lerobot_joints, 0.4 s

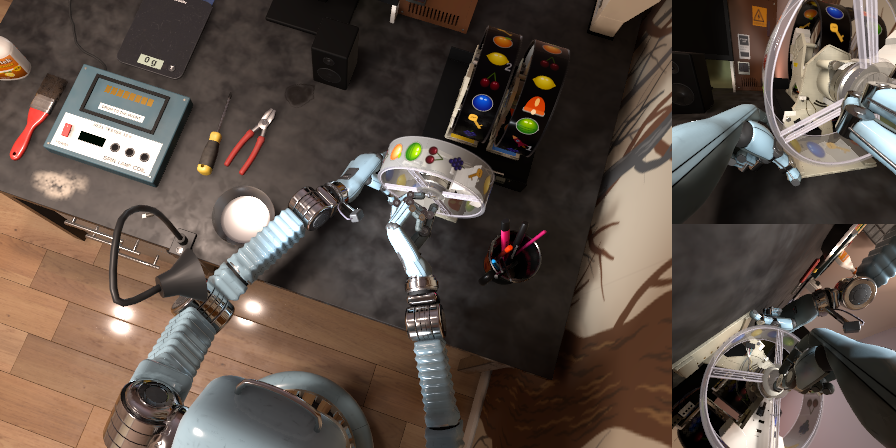R joints 13 25 -19 109 7 -18 -76, 610 -117 130, 91 -41 3, 42 91 -8, 0, tips 17 73 126, 16 108 128, 6 69 81, -9 63 72, -20 61 62. L joints 40 14 -25 69 36 -33 41, 675 -43 16, -3 -69 -73, -100 5 0, 35, tips 18 -48 128, 17 -130 128, 7 -69 67, -10 -64 58, -22 -63 51. Torso joints 365. Camera 190 -69 1381, 25 9 -96, 32 -95 0
{"right_j1.pos": 12.6, "right_j2.pos": 25.1, "right_j3.pos": -18.8, "right_j4.pos": 109.2, "right_j5.pos": 7.5, "right_j6.pos": -18.0, "right_j7.pos": -76.0, "right_grip.pos": 0, "right_thumb_x.pos": 16.9, "right_thumb_y.pos": 73.4, "right_thumb_z.pos": 126.2, "right_index_x.pos": 16.2, "right_index_y.pos": 107.8, "right_index_z.pos": 127.6, "right_middle_x.pos": 6.5, "right_middle_y.pos": 68.6, "right_middle_z.pos": 81.3, "right_ring_x.pos": -9.2, "right_ring_y.pos": 63.3, "right_ring_z.pos": 71.8, "right_little_x.pos": -20.3, "right_little_y.pos": 60.7, "right_little_z.pos": 62.5, "left_j1.pos": 40.2, "left_j2.pos": 14.1, "left_j3.pos": -24.6, "left_j4.pos": 69.0, "left_j5.pos": 36.3, "left_j6.pos": -33.1, "left_j7.pos": 40.8, "left_grip.pos": 32, "left_thumb_x.pos": 18.3, "left_thumb_y.pos": -48.5, "left_thumb_z.pos": 127.9, "left_index_x.pos": 16.9, "left_index_y.pos": -130.5, "left_index_z.pos": 127.7, "left_middle_x.pos": 6.8, "left_middle_y.pos": -69.0, "left_middle_z.pos": 67.0, "left_ring_x.pos": -9.8, "left_ring_y.pos": -64.4, "left_ring_z.pos": 57.8, "left_little_x.pos": -21.6, "left_little_y.pos": -62.8, "left_little_z.pos": 50.7, "t1.pos": 364.6}

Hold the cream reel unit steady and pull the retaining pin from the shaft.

{"right_j1.pos": 12.4, "right_j2.pos": 25.8, "right_j3.pos": -17.8, "right_j4.pos": 109.3, "right_j5.pos": 9.4, "right_j6.pos": -17.8, "right_j7.pos": -77.3, "right_grip.pos": 0, "right_thumb_x.pos": 16.7, "right_thumb_y.pos": 73.4, "right_thumb_z.pos": 126.0, "right_index_x.pos": 16.3, "right_index_y.pos": 99.3, "right_index_z.pos": 127.0, "right_middle_x.pos": 6.4, "right_middle_y.pos": 68.9, "right_middle_z.pos": 81.7, "right_ring_x.pos": -9.4, "right_ring_y.pos": 63.6, "right_ring_z.pos": 72.0, "right_little_x.pos": -19.5, "right_little_y.pos": 60.6, "right_little_z.pos": 62.3, "left_j1.pos": 40.1, "left_j2.pos": 14.4, "left_j3.pos": -24.7, "left_j4.pos": 68.8, "left_j5.pos": 36.7, "left_j6.pos": -32.7, "left_j7.pos": 40.2, "left_grip.pos": 19, "left_thumb_x.pos": 15.0, "left_thumb_y.pos": -62.5, "left_thumb_z.pos": 127.9, "left_index_x.pos": 18.0, "left_index_y.pos": -112.5, "left_index_z.pos": 126.7, "left_middle_x.pos": 7.0, "left_middle_y.pos": -68.6, "left_middle_z.pos": 66.4, "left_ring_x.pos": -10.1, "left_ring_y.pos": -64.4, "left_ring_z.pos": 57.8, "left_little_x.pos": -21.3, "left_little_y.pos": -62.0, "left_little_z.pos": 50.9, "t1.pos": 364.5}
